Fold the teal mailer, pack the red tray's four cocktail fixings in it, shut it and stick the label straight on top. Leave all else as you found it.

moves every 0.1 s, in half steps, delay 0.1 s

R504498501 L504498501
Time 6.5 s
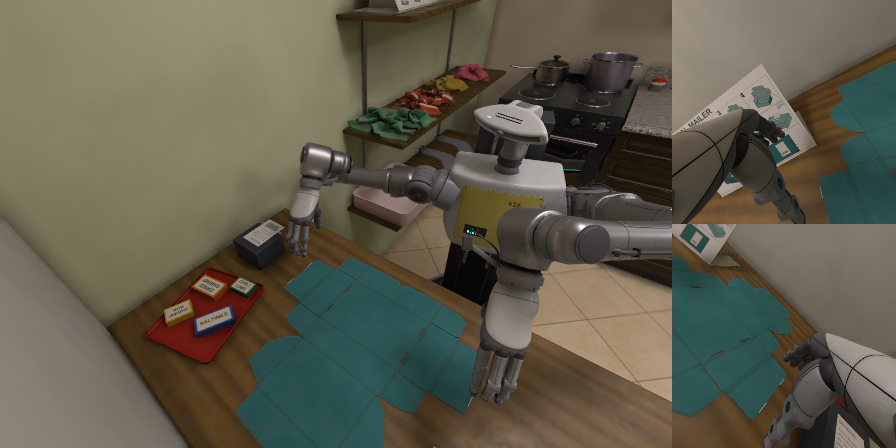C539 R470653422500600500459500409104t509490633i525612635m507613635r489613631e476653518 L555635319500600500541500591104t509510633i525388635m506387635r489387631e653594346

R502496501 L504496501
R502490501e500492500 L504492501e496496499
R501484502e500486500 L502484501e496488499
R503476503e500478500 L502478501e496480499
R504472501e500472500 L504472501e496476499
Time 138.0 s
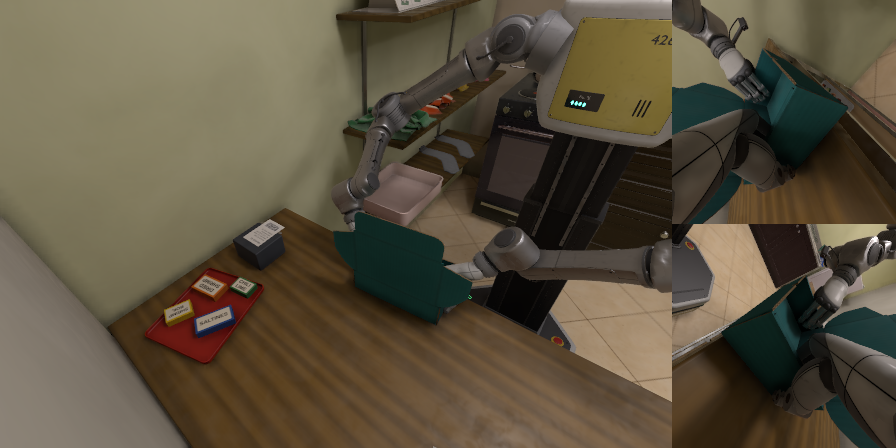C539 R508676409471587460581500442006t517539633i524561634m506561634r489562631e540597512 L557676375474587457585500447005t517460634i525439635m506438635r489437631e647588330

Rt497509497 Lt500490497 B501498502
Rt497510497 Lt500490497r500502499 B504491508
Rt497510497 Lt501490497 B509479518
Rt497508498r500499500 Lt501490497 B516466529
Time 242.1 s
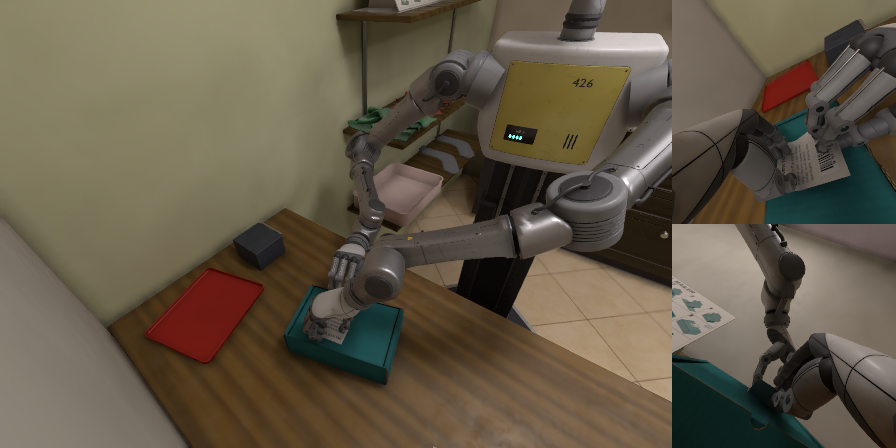C539 R493654370469550419482414453017t515532634i525565635m507565635r489560630e515627508 L486660352500600500599500490028t515471633i524428635m507425634r489422631e595583351

Rt498484499i500511500m500511501r500517501
Rt498484499i500511500m500511501 Lm500499501
Rt498486499i500508500m500508500r499511501
hold
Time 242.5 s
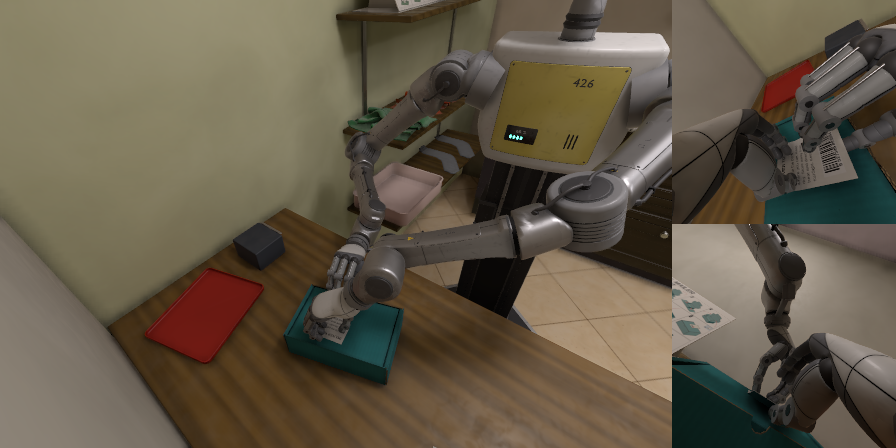C539 R493654369470550419482413454047t513516633i525579635m507579636r489578631e515628507 L486660352500600500600500490029t515471633i524428635m507425634r489422631e595582351

R503498518r500504500e508500515 Lt499504501
R509500532t499495500e514496529
R515500548t499496500e515488542 L507516498
R518496560t500497500
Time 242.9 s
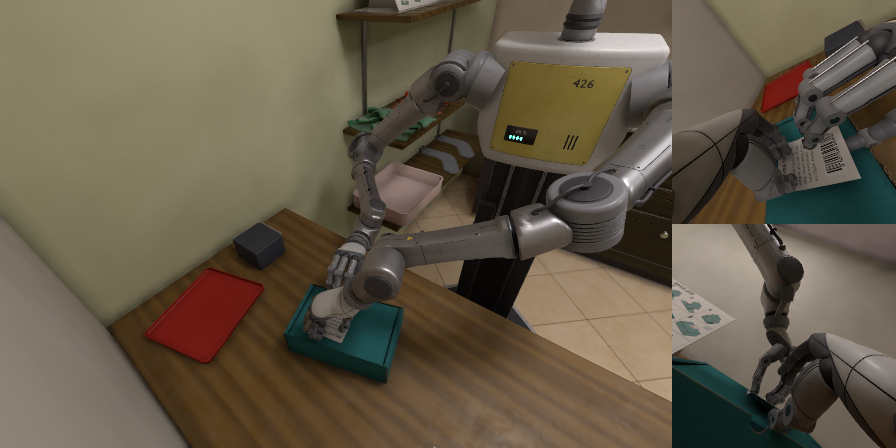C539 R495654374469550419482413454051t513514633i525581635m507581635r489581631e517627512 L486660353500600500600500490029t515471633i525427635m507425634r489422631e595582351

R509486561t500498500 L506506500
R501472567t500498500 L507496504e499490496
R488456574t501504501 L509488517
R483446576t501507501 L514482531
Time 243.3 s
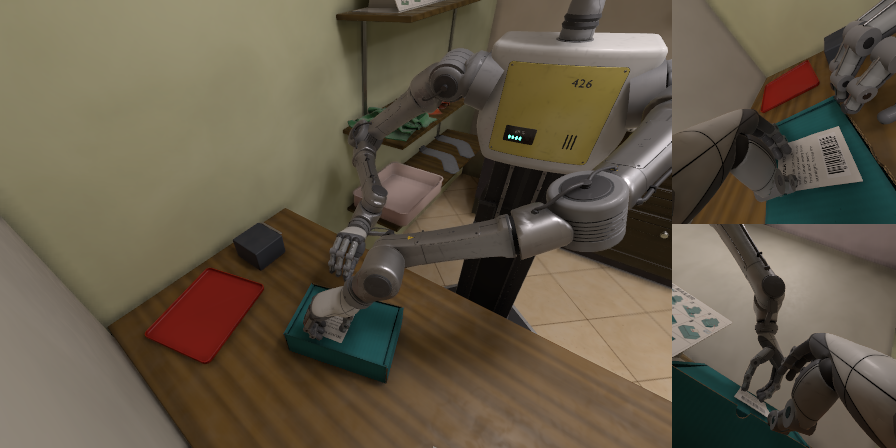C539 R494649388470551419481414453051t513513633i525581635m507581635r489581631e518619525 L486660354500600500600500490034t515474634i525424635m507424635r489422631e595581349

R485450564t501507501 L519486541t500501500i500499500
R491466543 L521498542t500501500
R496482520 L518514530
R498494506 L512520514
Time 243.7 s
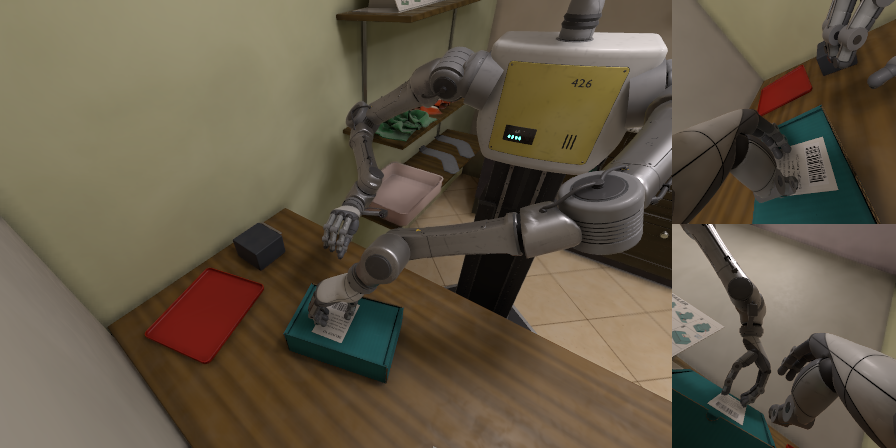C539 R492642398470550419482414453044t514520634i525581635m507581635r489581631e518609533 L489659361500600500600500490035t514475634i525423635m507424635r489422631e598580346

L508516502
L508508502
L507500506m500499501
L507488512
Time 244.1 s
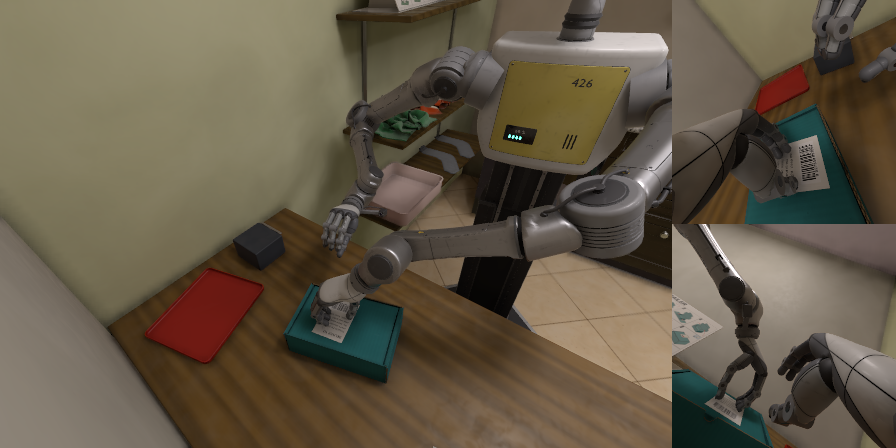C539 R491642398469550419482414453044t514520634i525581635m507581635r489581631e518609533 L490660362500600500600500490035t514475634i525423635m507424635r489422631e598581346

L509482526
L516484538
L519496541e501500498
L518510532
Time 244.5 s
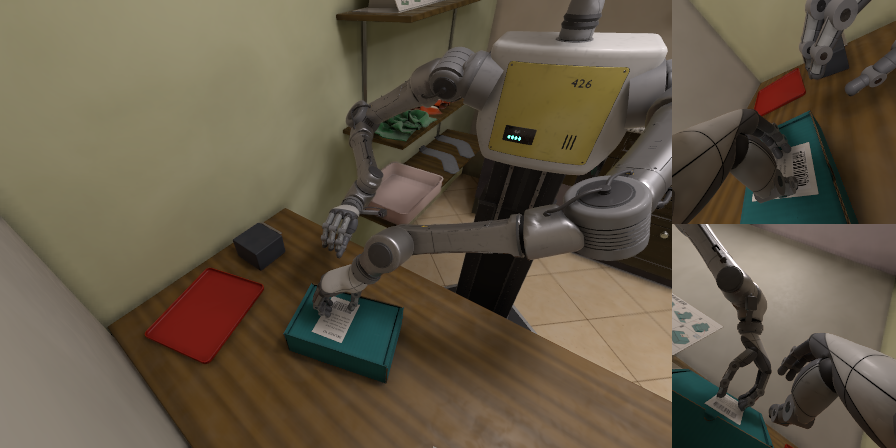C539 R491642397469550419482414453044t514520634i525581635m507581635r489581631e518609533 L492658368500600500600500490036t514475634i525423635m507423636r489422631e599581344

L513516519
R502498501 L510520507
L506516502
L506514500
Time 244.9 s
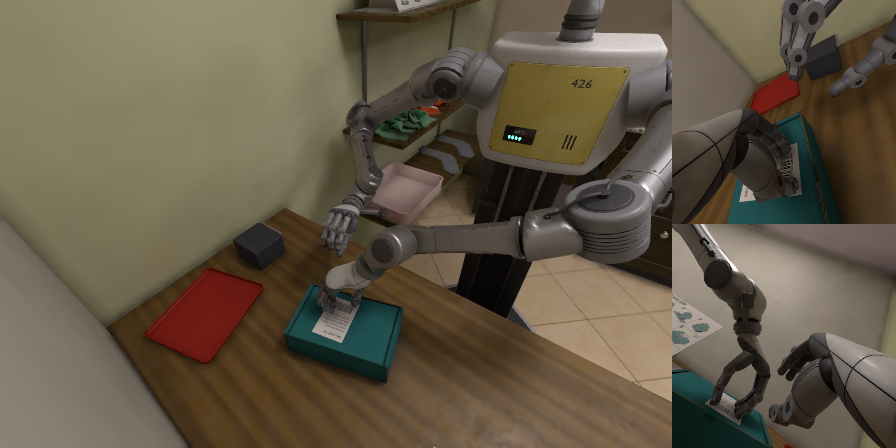C539 R491641398469550419482414453044t514520634i525581635m507581635r489581631e518609533 L493660371499600500599501490036t514475634i525423635m507423635r489422631e600583345

hold
L506514500
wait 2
Lt500501500
hold
Li499500500
R501500498
hold
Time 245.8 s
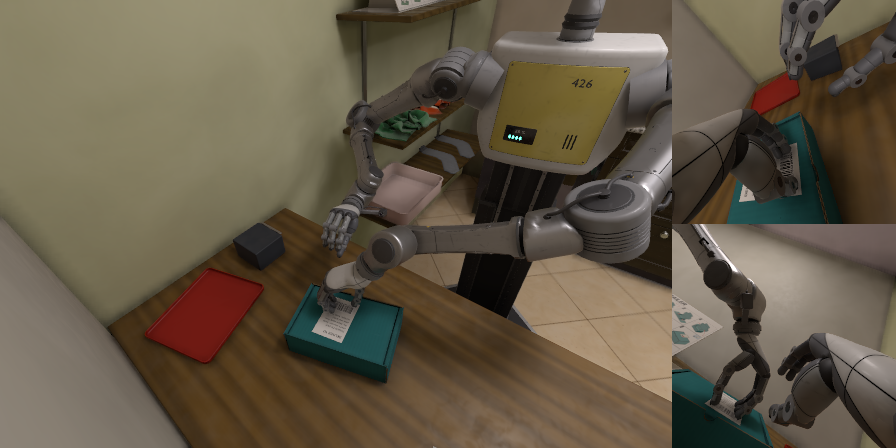C539 R491642398469550419482414453044t514520634i525581635m507581635r489581631e518610533 L493660371499600500599501490036t514475634i525423635m507423635r489422631e600583345

Lt500501501m500501501
R502498501
hold
R496490505t500498500i500503500m500503500r500503500 L506508500t499505500i501497500m500497501r500497500
R485470516t499494500i500507500m500507500r500506500 L507492498t498510500i501493500m500492501r500493500
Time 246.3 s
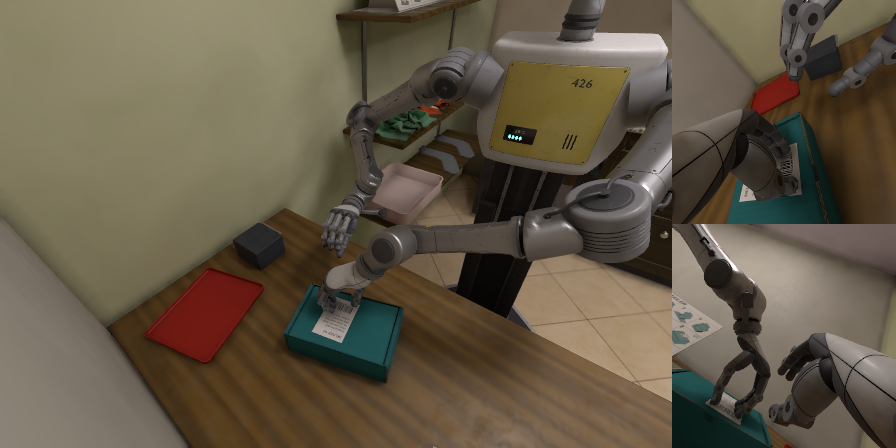C539 R491641398469550419482414453045t514520634i525581635m507582635r489582631e518609533 L493660371500600500599500490036t514475634i524422635m506423635r489422631e600583345

R475452528t499491500i500509500m500509500r500509500 L514474496t498515500i500490500m500487501r500491500
R474446532t498490499i500510500m500509500r500510500 L527452487t498512500i500491500m500486501r500491500
R480454525 L544440478t499505500m500494500
R489470516499500502500i500503500 L564436467t500500499m500500499e547452439
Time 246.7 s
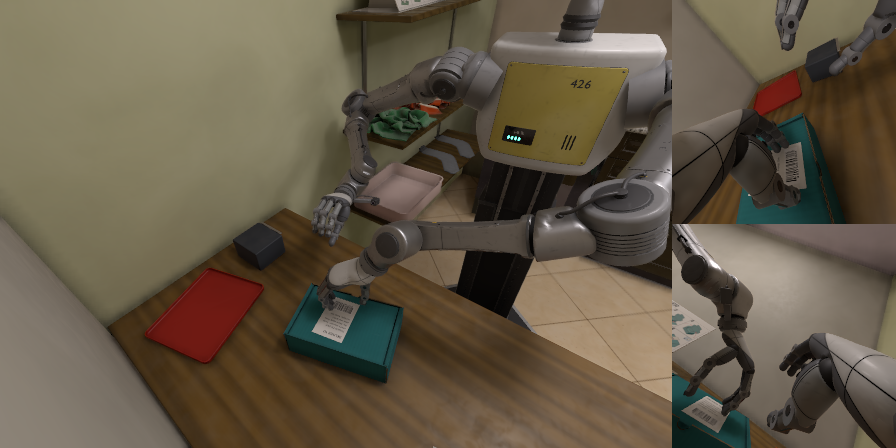C539 R485632403470551419481414453067t512509634i525593635m507592635r489594631e515598538 L497653368500600500600500490064t512490634i525411635m507408636r489411631e604578338

R496484507t500499500 L575438460t500498500e557450436
L580440457t500499500e567452436
L577444458e565454444
L570448462
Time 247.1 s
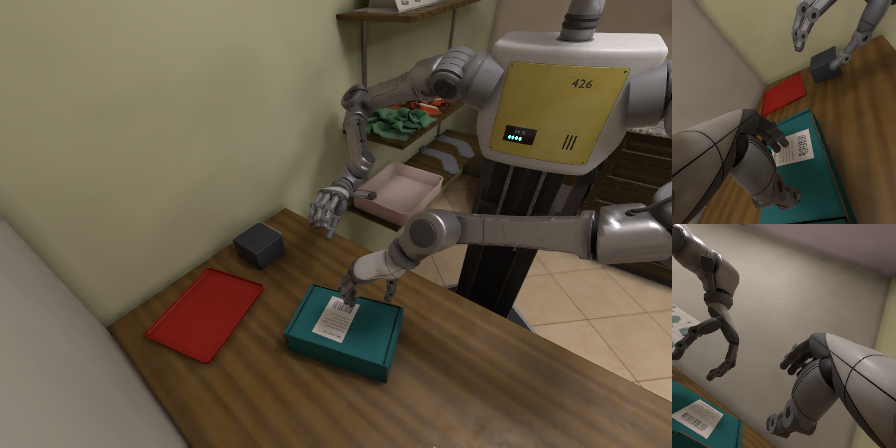C539 R484630404470550419482414453069t512508634i525593635m507593635r489594631e514596539 L512641360499600500600501490062t512488634i525411635m506410635r489410631e618569324

L554460472
L531478486
L511492497
R502500501 L502498501
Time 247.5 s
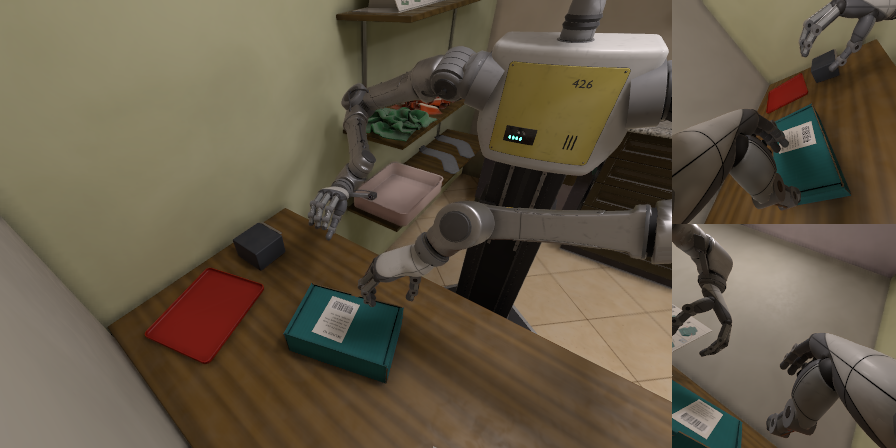C539 R484630404469550419482414453069t512508634i525593635m507593635r489594631e515597539 L519636356500600500600500490062t512488634i525411635m506410635r489410631e625564320

hold
hold
hold
R506496500
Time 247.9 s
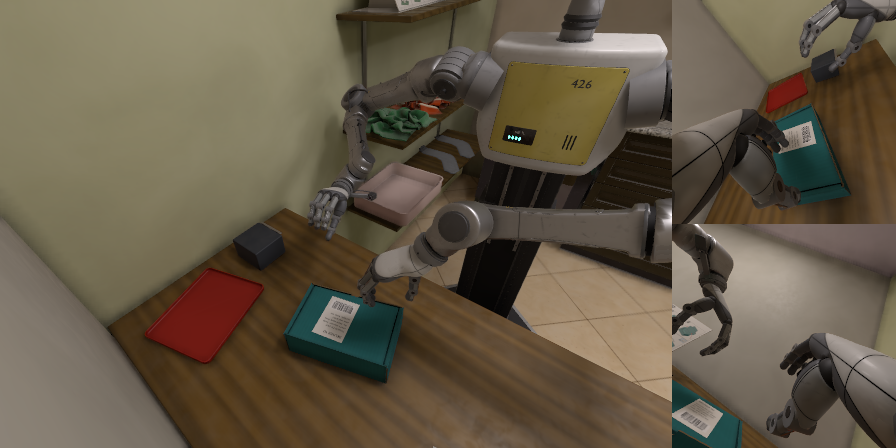C539 R484631404469550419482414453069t512508634i525593635m507593635r489594631e515597539 L519636356500600500600500490062t512488634i525411635m506410635r489410631e625564320

hold
hold
hold
hold
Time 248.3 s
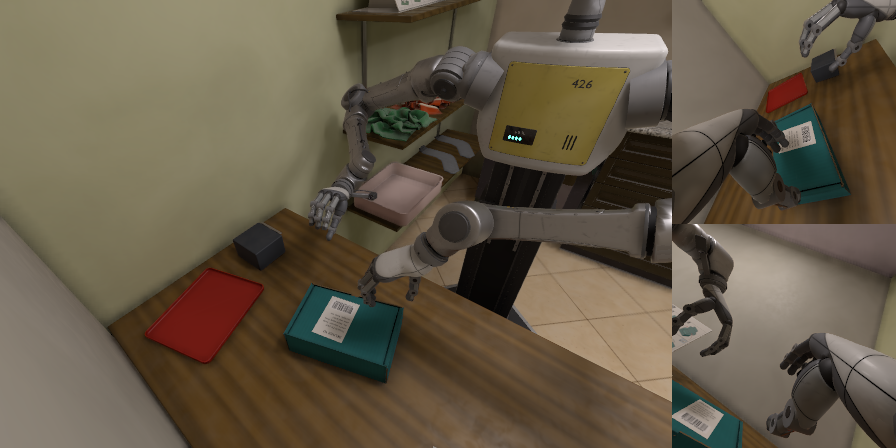C539 R484631404469550419482414453069t512508634i525593635m507593635r489594631e514597539 L519636356500600500600500490062t512488634i525411635m506410635r489410631e625564320

hold
hold
hold
hold
